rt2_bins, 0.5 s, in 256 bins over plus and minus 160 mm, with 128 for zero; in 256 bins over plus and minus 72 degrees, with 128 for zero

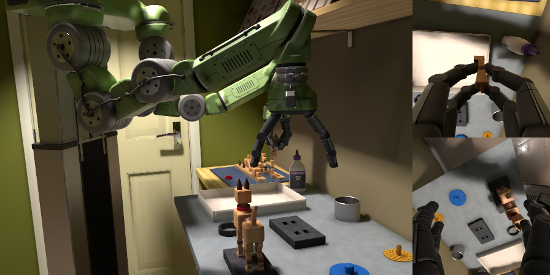R 598 -233 270, 0 0 -100, -99 -14 0, 126, tips 18 -74 147, 18 74 147, -18 74 147, -18 -74 147. L 458 342 187, 0 0 -100, 80 61 0, 4, tips 18 10 145, 18 -11 145, -18 -6 146, -18 4 147. Base. Camera 711 -972 436, -36 92 -16, 93 36 -5

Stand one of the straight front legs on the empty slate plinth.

0 127 129 128 128 128 128 0 128 128 128 128 128 128 128 128 128 128 128 128 135 106 125 128 128 108 255 128 128 128 128 128 128 128 128 128 128 128 128 128 128 128
